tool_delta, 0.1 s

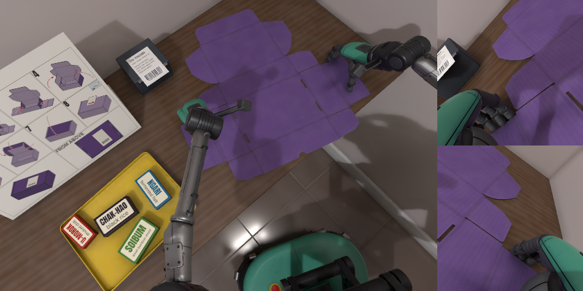R 347 673 445, 1 100 -3, -40 3 92, 96, tips 15 -12 123, 21 106 124, 4 108 125, -13 107 122, -28 104 102. L -67 671 279, 3 100 -9, 40 -10 -91, 62, tips 15 -10 124, 21 -87 125, 4 -85 125, -12 -85 122, -27 -87 109. Base. Camera 1449, -3 95 31, 100 3 0

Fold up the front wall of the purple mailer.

R504495502501500491500t500500500i500500500m501499500r500500500 L499536506499501491499t500500500i500502500m500500500r500500500l499501500
